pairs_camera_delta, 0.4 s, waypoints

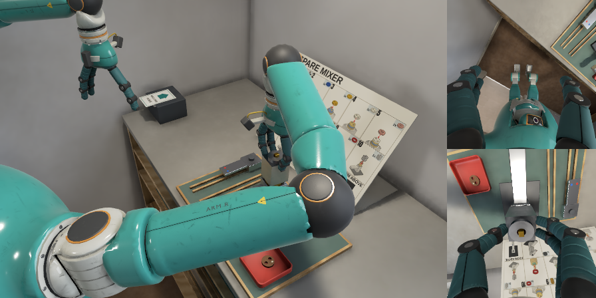R 120 20 815, 4 77 63, -38 -58 72, 42, tips 0 -30 145, 12 29 146, -12 29 146. L -278 -125 864, 3 78 62, 89 26 -37, 126, tips 0 75 145, 12 -74 147, -12 -74 147. Base. Camera 714, -3 -78 -62

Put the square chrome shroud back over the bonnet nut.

R: position x=+0 y=+8 z=+7 rotation rx=+0.1 ry=-0.1 rz=+0.0 grip=-15 thumb thumb_x=+0 thumb_y=+16 thumb_z=-5 index index_x=+0 index_y=-13 index_z=-3 middle middle_x=+0 middle_y=-13 middle_z=-3 | L: position x=+0 y=+0 z=+0 | base forward=+0 left=+0 turn_left=+0.0
